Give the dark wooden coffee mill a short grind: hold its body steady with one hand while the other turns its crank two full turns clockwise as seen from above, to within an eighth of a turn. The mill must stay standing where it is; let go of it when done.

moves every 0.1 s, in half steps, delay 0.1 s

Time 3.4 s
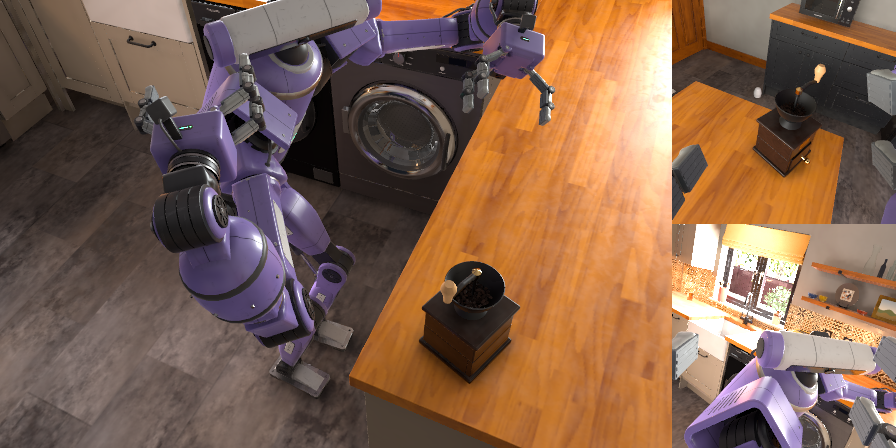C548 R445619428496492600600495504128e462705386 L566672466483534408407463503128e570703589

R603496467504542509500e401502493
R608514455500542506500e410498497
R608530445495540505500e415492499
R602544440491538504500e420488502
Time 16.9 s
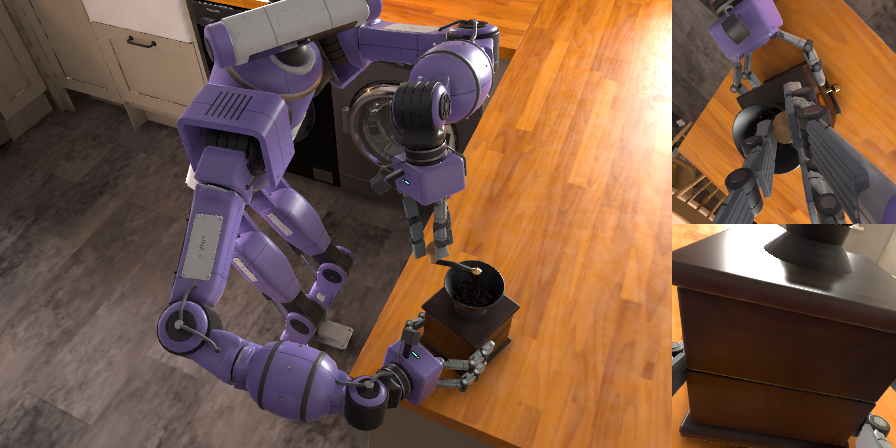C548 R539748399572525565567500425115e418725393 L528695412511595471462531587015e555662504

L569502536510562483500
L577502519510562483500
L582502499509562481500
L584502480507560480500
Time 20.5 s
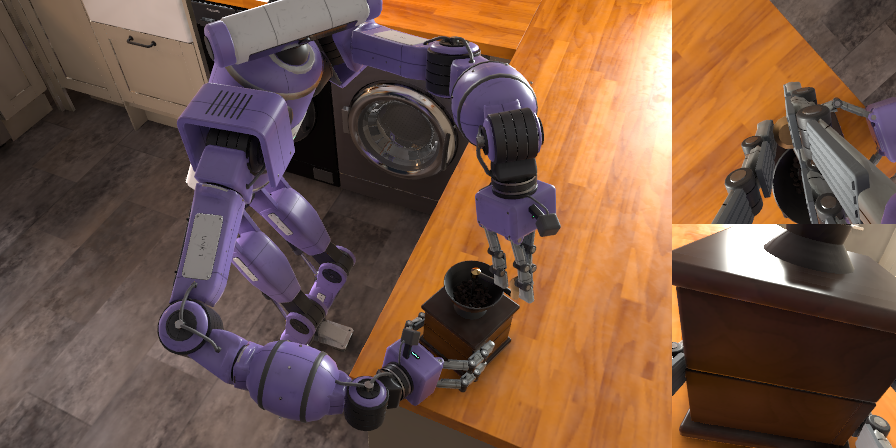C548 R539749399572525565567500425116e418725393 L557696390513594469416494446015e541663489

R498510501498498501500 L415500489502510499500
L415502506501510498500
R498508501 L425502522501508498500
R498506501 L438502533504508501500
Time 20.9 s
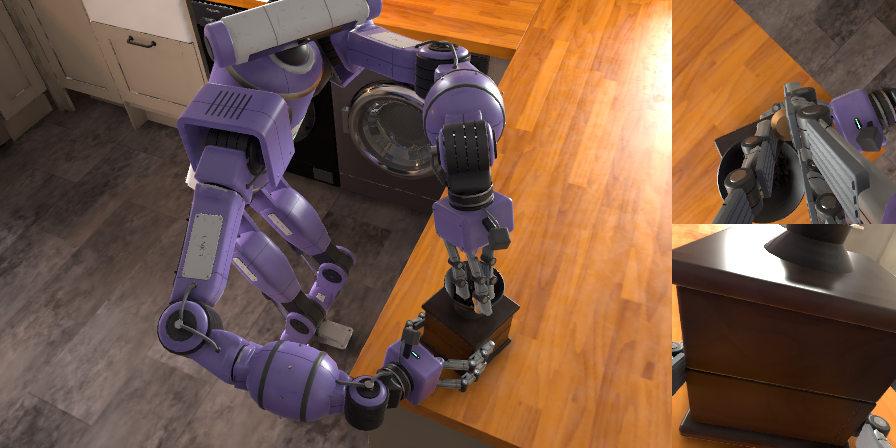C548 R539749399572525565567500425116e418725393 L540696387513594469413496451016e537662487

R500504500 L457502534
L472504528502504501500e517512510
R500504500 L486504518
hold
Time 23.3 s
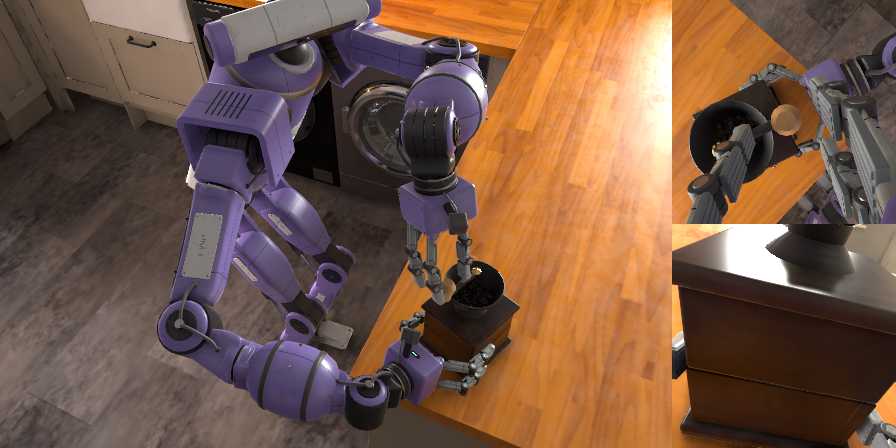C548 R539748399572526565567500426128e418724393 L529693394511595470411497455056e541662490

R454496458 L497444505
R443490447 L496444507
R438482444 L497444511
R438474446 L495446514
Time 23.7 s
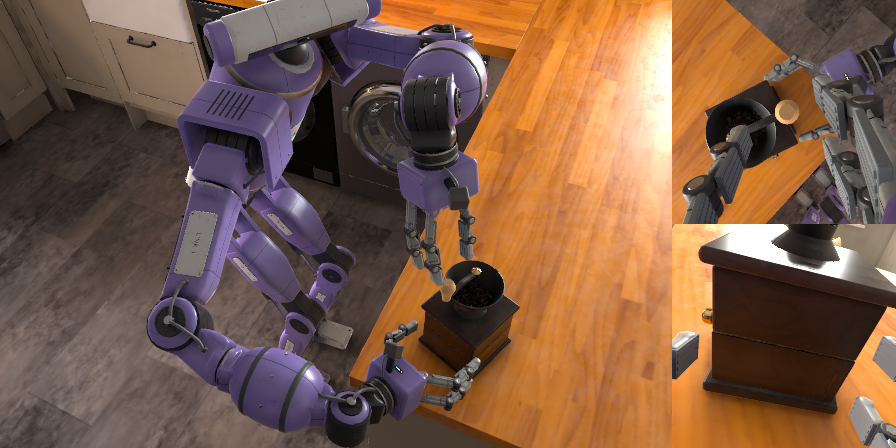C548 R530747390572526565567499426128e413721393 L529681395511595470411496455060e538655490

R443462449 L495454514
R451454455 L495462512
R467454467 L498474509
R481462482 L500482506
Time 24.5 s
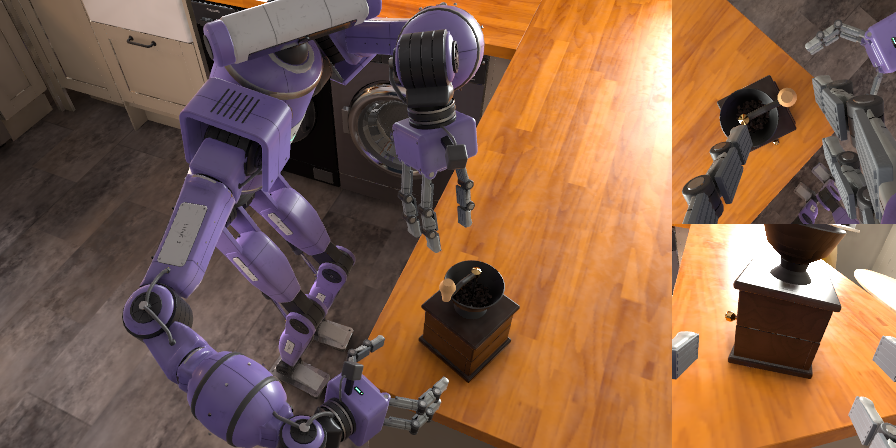C548 R515734376572526565567500426128e407712391 L527668399511595470411496455060e536647491

hold
hold
hold
hold
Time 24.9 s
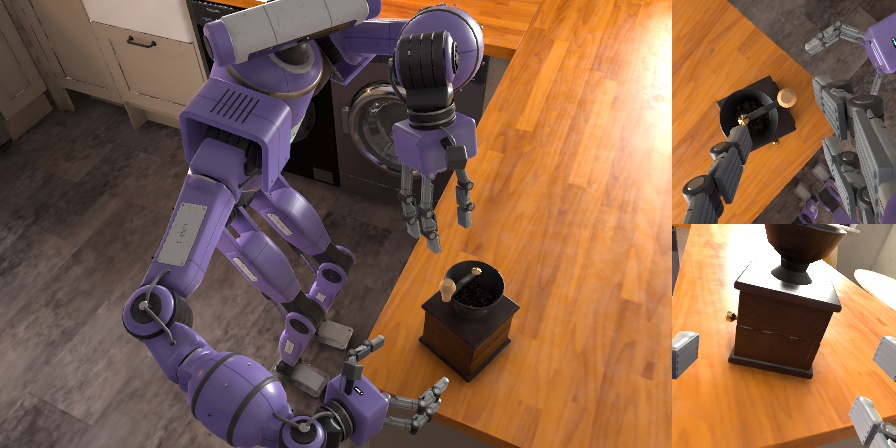C548 R515734376571526565567500426128e407712392 L527668399511595470411497455060e536647491

hold
hold
hold
hold
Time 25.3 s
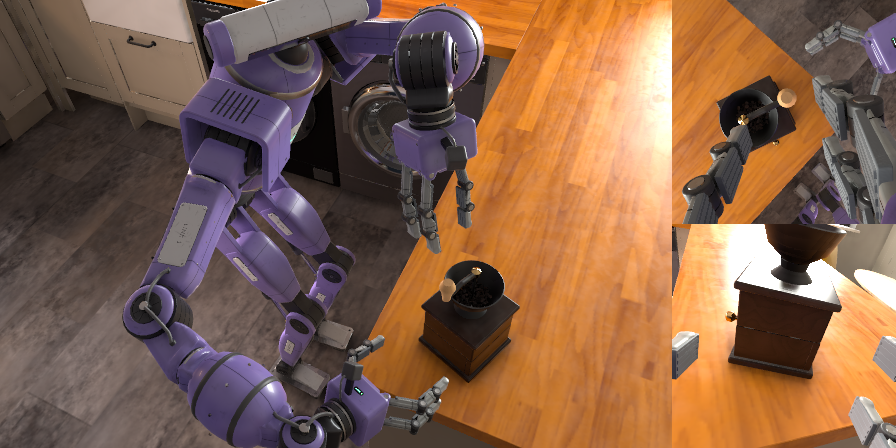C548 R515734376571526565567500426128e407712392 L527668399511595470411497455060e536647491

hold
hold
hold
hold
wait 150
done
